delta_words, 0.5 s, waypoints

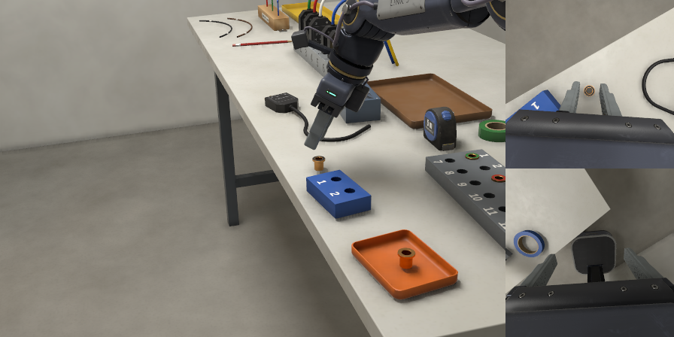R 765 218 701, 0 100 0, 93 0 -36, 110. L 80 426 1009, -38 91 15, 38 0 93, 32. Camera 488, -3 43 90, 100 6 0

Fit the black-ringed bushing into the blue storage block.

R right 0 tipaway 0 L right 1 down 28 away 1 tipaway 0
